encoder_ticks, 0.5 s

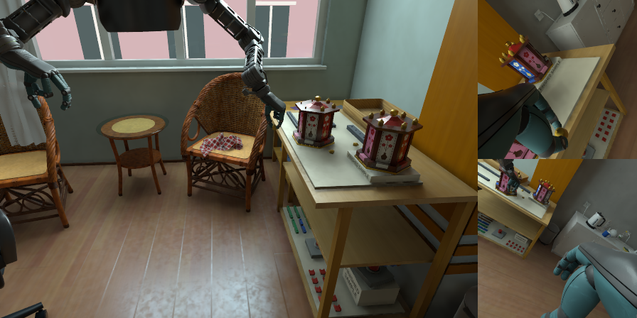R joints 35 49 -22 87 82 -80 -46, 571 -339 1145, 0 0 -100, 50 87 0, 63, tips 15 8 124, 23 86 125, 6 86 126, -10 40 66. L joints 4 52 -31 102 9 -72 78, 460 422 921, -8 8 -99, -76 -65 1, 5, tips 16 -33 124, 16 -60 125, 7 -45 63, -10 -43 56. Torso joints 553. Base. Camera 1456 -206 1375, -80 37 -47, 42 91 0
2451,2605,1794,3034,2982,1137,1520,63,15,8,124,23,86,125,6,86,126,-10,40,66,2090,2643,1691,3206,2147,1223,2932,5,16,-33,124,16,-60,125,7,-45,63,-10,-43,56,553,0,0,2048

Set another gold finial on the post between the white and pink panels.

2450,2605,1794,3033,2981,1138,1519,63,15,8,124,23,86,125,6,86,126,-10,40,66,2091,2681,1848,3265,2247,1154,2795,0,16,-47,119,17,-48,121,6,-45,63,-10,-42,56,553,0,0,2048
